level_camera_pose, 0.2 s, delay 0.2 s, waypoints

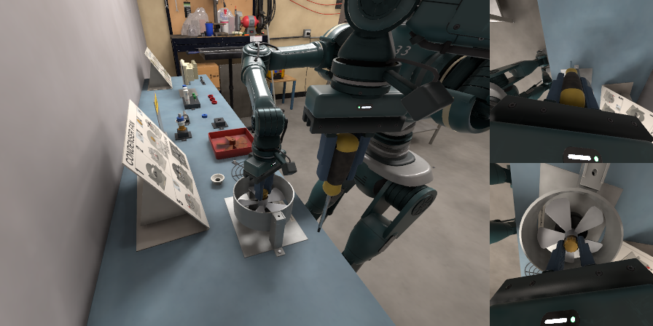R 49 408 461, -1 100 1, -71 0 -71, 25. L 135 196 269, 0 100 0, -100 0 -3, 29. Base. Camera 508, 0 56 83, 100 0 0
R512602365499600501429500429025 L534549317500600500400500497029 B500500500

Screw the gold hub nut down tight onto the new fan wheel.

R512602365499600501402499518000 L534549317500600500400500497000
